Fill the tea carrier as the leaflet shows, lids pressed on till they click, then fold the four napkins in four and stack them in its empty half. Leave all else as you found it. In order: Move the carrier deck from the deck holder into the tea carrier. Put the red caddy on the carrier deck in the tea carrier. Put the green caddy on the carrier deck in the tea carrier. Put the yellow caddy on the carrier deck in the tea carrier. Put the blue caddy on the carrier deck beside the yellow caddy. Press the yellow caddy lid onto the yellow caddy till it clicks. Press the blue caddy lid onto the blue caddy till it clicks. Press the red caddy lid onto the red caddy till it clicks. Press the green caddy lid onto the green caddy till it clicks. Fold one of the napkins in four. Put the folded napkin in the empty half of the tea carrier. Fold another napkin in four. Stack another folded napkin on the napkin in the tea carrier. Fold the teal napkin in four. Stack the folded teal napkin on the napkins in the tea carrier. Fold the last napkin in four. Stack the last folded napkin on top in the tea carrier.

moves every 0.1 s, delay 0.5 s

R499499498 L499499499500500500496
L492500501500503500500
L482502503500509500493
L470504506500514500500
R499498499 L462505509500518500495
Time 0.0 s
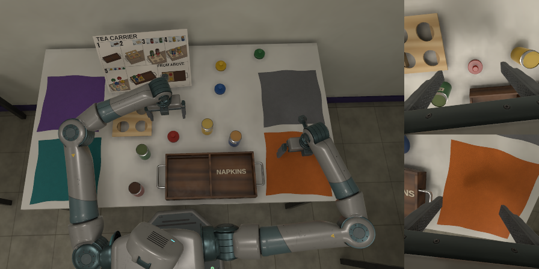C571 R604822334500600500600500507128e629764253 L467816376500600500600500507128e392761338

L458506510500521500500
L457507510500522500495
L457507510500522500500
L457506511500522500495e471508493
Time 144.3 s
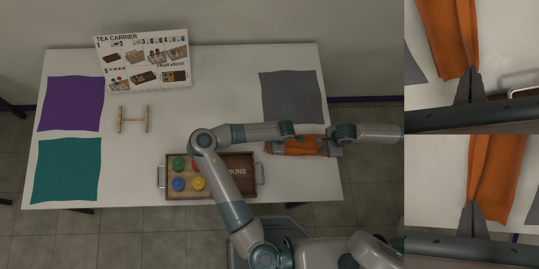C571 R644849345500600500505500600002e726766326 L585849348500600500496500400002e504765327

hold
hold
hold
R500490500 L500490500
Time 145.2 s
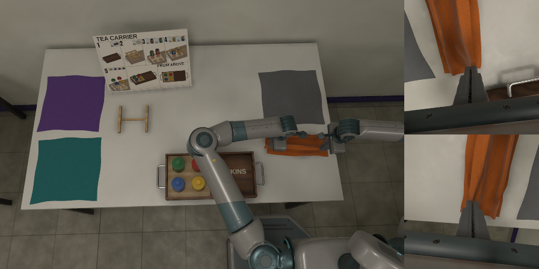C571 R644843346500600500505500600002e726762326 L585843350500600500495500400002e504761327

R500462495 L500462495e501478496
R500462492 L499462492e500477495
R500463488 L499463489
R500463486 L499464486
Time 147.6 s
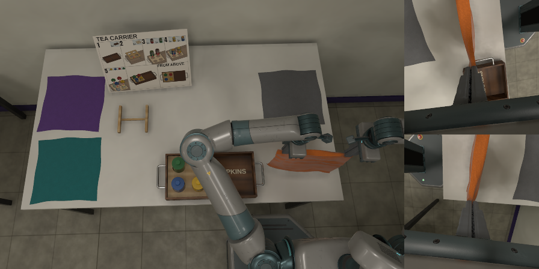C571 R643784324500600500505500600002e727727314 L584784328500600500495500400002e501726314

hold
R500500498
hold
hold
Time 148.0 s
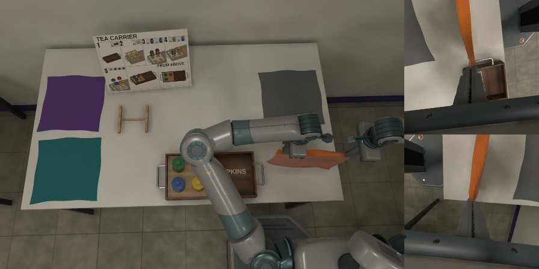C571 R643784324500600500505500600002e727726314 L584784327500600500495500400002e501726314

hold
hold
hold
hold
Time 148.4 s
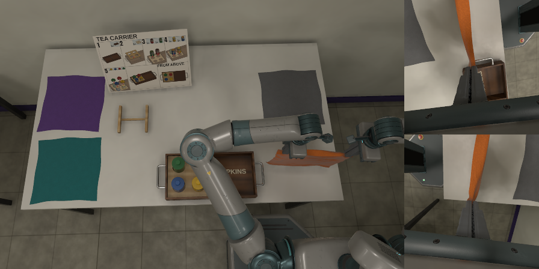C571 R643784324500600500505500600002e727726314 L584784327500600500495500400002e501726314

hold
hold
hold
hold
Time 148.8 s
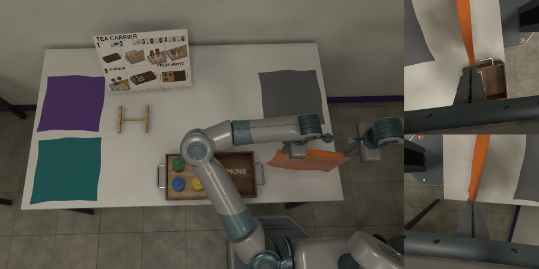C571 R643784324500600500505500600002e727726314 L584784327500600500495500400002e501726314

hold
hold
hold
hold
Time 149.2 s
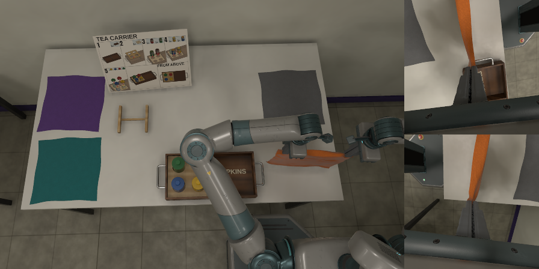C571 R643784324500600500505500600002e727726314 L584784327500600500495500400002e501726314

hold
hold
hold
hold
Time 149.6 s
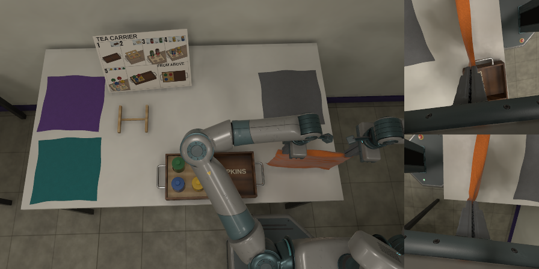C571 R643784324500600500505500600002e727726314 L584784327500600500495500400002e501726314

hold
hold
hold
hold
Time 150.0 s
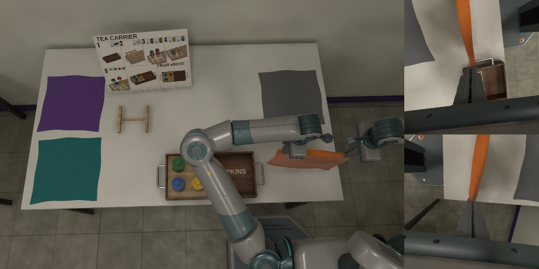C571 R643784324500600500505500600002e727726314 L584784327500600500495500400002e501726314

hold
R500504502 L500504503
R501509507 L500509507
R501514515 L500514515
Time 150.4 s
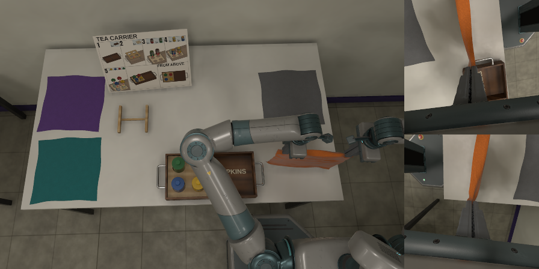C571 R643784324500600500505500600002e727726314 L584784327500600500495500400002e501726314

R501516522 L501516522
R501517528e498513508 L501517527e504513509
R501517531 L501517530501500500500
R502517531 L501517531
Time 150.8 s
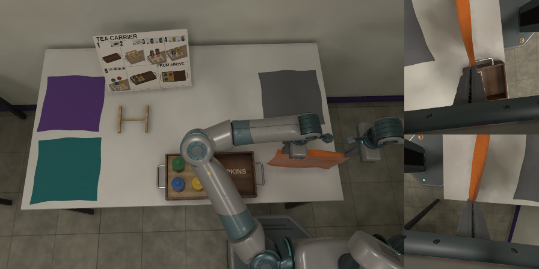C571 R643784324500600500505500600002e727727314 L584784328500600500495500400002e501726314

R502518531 L501518531
R502520530 L501520531
R501522529 L501522529
R501524528 L501524528
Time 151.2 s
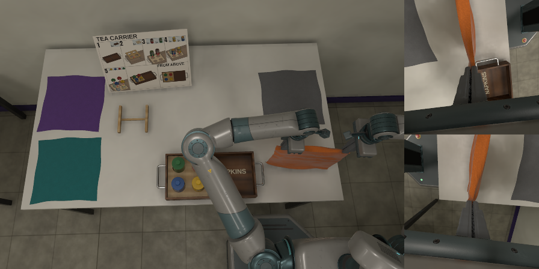C571 R643789330500600499505501600002e726731316 L584789334500600499496499400002e502730317

R501525526 L501525526
R501526526 L501526525e508516510
R502526525 L501526525
R502527525 L501526526
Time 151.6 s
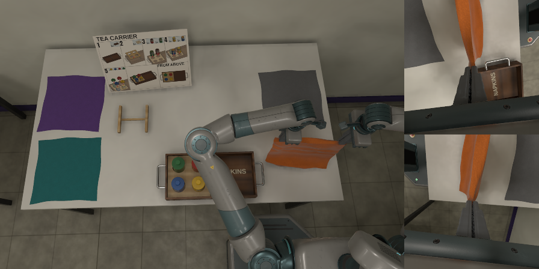C571 R644795341500600499505501600002e726735319 L585795344500600500495500400002e504735320

R501527525e494516508 L500527525
R501526525 L500527526
R501526525 L501527525
R501526525 L501526525
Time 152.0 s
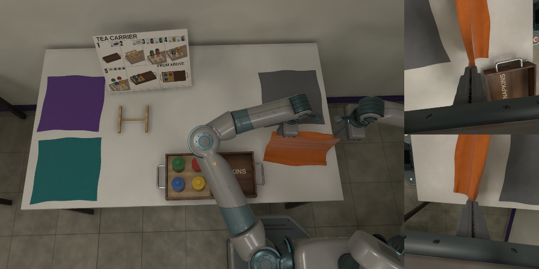C571 R644803350500600499505501600002e724741322 L585804353500600500495500400002e506740323

R501526525 L501526525
R501526524 L501525525
R501523523 L501523522
R501516516 L501516515
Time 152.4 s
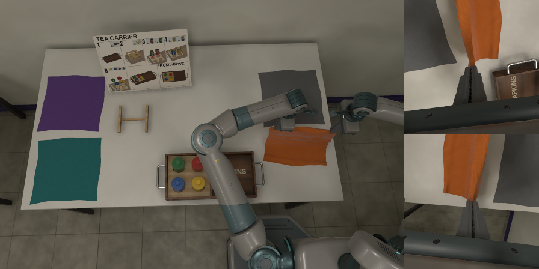C571 R645812358500600499505501600002e723746325 L586812362500600500495500400002e508746326

L500508508
hold
R500500499501500500500
hold
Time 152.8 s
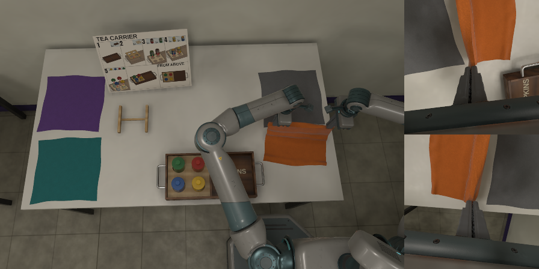C571 R645821367500600499505501600002e720752327 L586821370500600500495500400002e512752329

hold
hold
R500505498 L500505499e502502501
R500511497 L500512498e503504502
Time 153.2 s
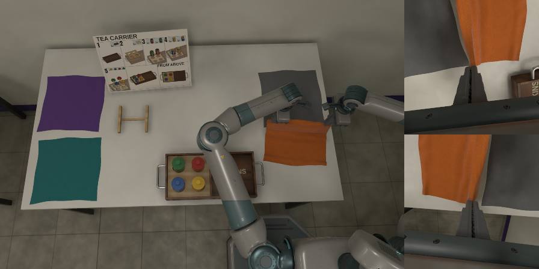C571 R645825371500600499505501600002e719755328 L586825374500600500495500400002e513754330

R501516492 L500517494
R500518487 L501519489
R500519481500501500500 L500519483500501500500
R500519477e506507498 L499518478
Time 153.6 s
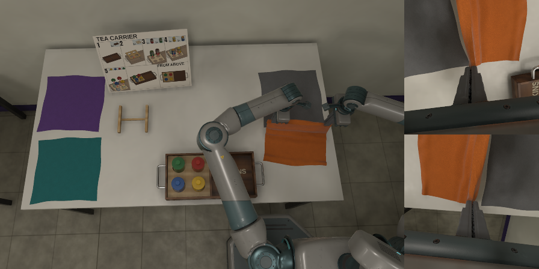C571 R645825371500600500505500600002e719755328 L586825375500600500495500400002e513754330

R500518475 L499518475
R499517474500501500500 L499518474500501500500
R499517474 L500518475
R499518474 L500517475
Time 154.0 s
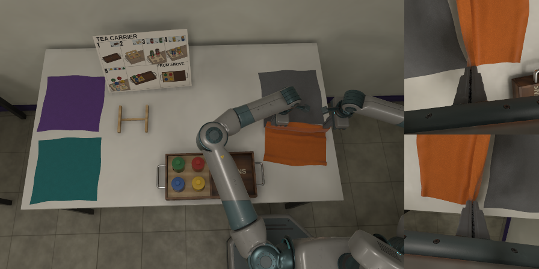C571 R645831369500600500505500600002e720757328 L586831373500600500495500400002e513756330

R499518474500501500500 L500517475499501500500
R499518474 L499517474
R500517474 L499518474
R500517474500501500500 L500518474500501500500
